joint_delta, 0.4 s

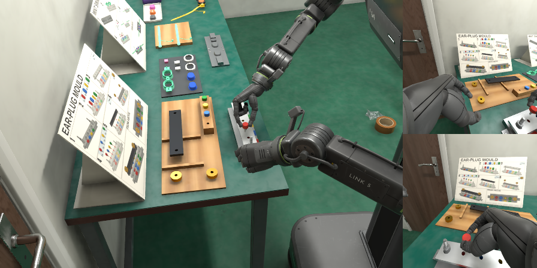R joints 11 46 -55 113 10 -32 86, 413 -76 91, 3 64 -77, 100 -4 0, 6, tips 13 26 104, 13 51 105, 5 38 53, -8 35 48, -18 34 43. L joints -7 39 -24 124 26 -45 63, 419 111 153, 8 -65 -75, -99 -13 1, 18, tips 12 -18 104, 13 -61 106, 5 -36 62, -9 -34 55, -18 -33 50. Torso joints 852. Base. Camera 494 777 812, 4 -75 -66, -100 1 -7

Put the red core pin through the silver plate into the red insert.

R516503470479523534474494t501513496i502487495m500499501r500500501l500500500 L500500500501500500500501t500501500i500500500m500500500r500500499l500500500
